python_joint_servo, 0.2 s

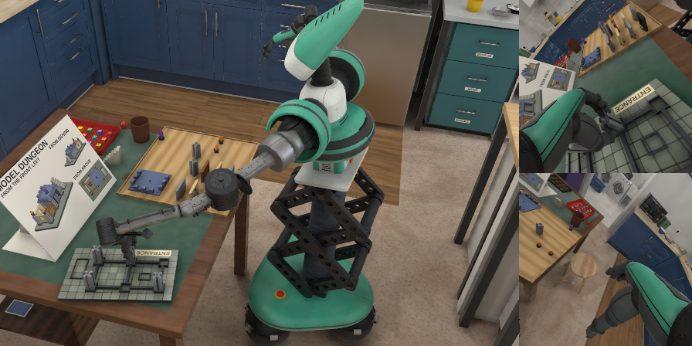R joints 7 59 49 139 85 -108 19, 335 -341 315, 1 0 -100, 98 20 1, 96, tips 15 -12 123, 21 106 124, 4 106 125, -13 107 122, -28 104 102. L joints 63 68 -48 30 114 -95 -108, 423 616 70, 0 -2 -100, -42 91 -2, 30, tips 15 -25 124, 23 -70 125, 6 -71 125, -10 -43 56, -22 -41 51. Torso joints 218. Base. Camera -339 1459 1255, 30 -72 -62, -91 -41 4
right.servo_j([0.127, 1.031, 0.851, 2.433, 1.477, -1.888, 0.326])
right.gripper.move(0.096)
right.move_thumb(0.015, -0.012, 0.123)
right.move_index(0.021, 0.106, 0.124)
right.move_middle(0.004, 0.106, 0.125)
right.move_ring(-0.013, 0.107, 0.122)
right.move_little(-0.028, 0.104, 0.102)
left.servo_j([1.091, 1.184, -0.846, 0.519, 1.984, -1.653, -1.883])
left.gripper.move(0.030)
left.move_thumb(0.015, -0.025, 0.124)
left.move_index(0.023, -0.070, 0.125)
left.move_middle(0.006, -0.071, 0.125)
left.move_ring(-0.010, -0.043, 0.056)
left.move_little(-0.022, -0.041, 0.051)
torso.move(0.218)
base.move(0.000, 0.000, 0.000)

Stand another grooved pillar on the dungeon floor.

left.servo_j([1.092, 1.184, -0.846, 0.517, 1.984, -1.654, -1.883])
left.gripper.move(0.033)
left.move_thumb(0.015, -0.023, 0.124)
left.move_ring(-0.010, -0.042, 0.060)
left.move_little(-0.021, -0.039, 0.055)
